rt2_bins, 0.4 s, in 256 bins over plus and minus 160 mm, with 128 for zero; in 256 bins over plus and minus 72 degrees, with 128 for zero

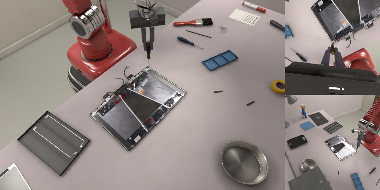R 342 71 142, -3 2 -100, -66 -75 1, 17. Camera 797 -412 720, -43 39 -82, 74 67 -6

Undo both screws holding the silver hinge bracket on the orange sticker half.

0 129 129 128 127 128 54 239
